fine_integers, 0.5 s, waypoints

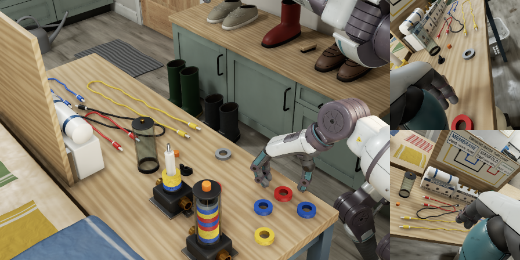R 450 -401 344, 0 0 -100, 99 -16 0, 119, tips 21 -14 152, 30 130 154, 6 130 155. L 569 62 46, 1 0 -100, -65 76 0, 64, tips 21 -16 153, 30 -100 155, 6 -101 155. Camera 1127 786 859, -34 -74 -59, -89 45 -5
45025,-40144,34364,23929,20293,16,11900,2127,-1359,15190,2994,12959,15360,573,13026,15451,56937,6192,4579,-10779,29389,6,6442,2147,-1586,15320,2967,-10036,15489,579,-10100,15451

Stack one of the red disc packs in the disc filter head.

45046,-40126,34365,23929,20294,11,11900,2124,-1353,15192,2996,12954,15362,572,13022,15453,57033,6260,1938,-10784,29380,-5,2168,2155,-3460,15326,2976,-8393,15494,581,-8056,15455
